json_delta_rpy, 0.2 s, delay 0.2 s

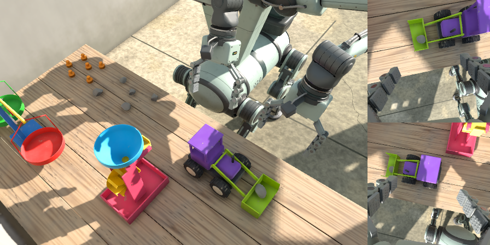R 527 247 246, 42 13 -90, 1 -99 -14, 116. L 498 444 201, 26 -13 -96, 2 -99 14, 116. Camera 958 588 876, -41 -45 -79, -65 76 -9

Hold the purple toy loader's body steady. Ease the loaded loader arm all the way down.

{"done": true}
